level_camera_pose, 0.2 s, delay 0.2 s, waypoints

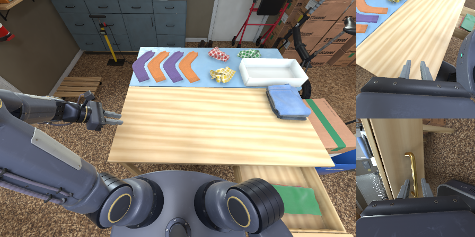R 506 818 -135, 3 50 87, -2 87 -50, 30. L -258 519 330, 65 71 28, 39 0 -92, 25. Base. Camera 1529, 0 84 54, 100 0 0
R626705216503550587498587450030 L435630333565571528539500408025 B500500500

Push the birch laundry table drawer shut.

R627705218503550586498587450030 L435630333564572528539500408025
